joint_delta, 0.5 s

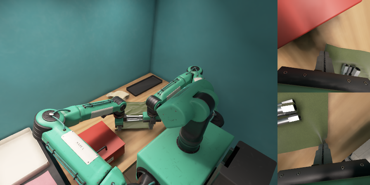R joints 98 51 -103 140 87 -82 128, 367 -183 30, 1 0 -100, -62 -78 0, 2. L joints 106 13 -110 106 101 -70 140, 492 -28 32, 1 -1 -100, 79 -61 2, 2. Torso joints 550. Base. Camera -63 374 841, 56 -56 -61, -69 -72 3

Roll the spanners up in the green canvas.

R499516496519495497398501 L525515486590490524671501 T501 B500500500
